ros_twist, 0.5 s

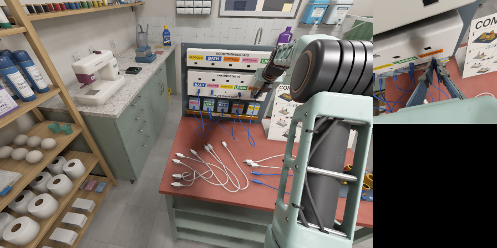R 757 -79 238, 57 0 -82, 0 -100 0, 13. Base. Camera 3 149 636, 76 13 -64, 17 -99 0

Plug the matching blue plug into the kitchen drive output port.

twist: {linear: {x: 0.024, y: 0.001, z: -0.004}, angular: {x: 0.01, y: -0.02, z: -0.02}}
gripper: {position: 0.000}
cmd_vel: {linear: {x: -0.001, y: 0.000}, angular: {z: 0.000}}
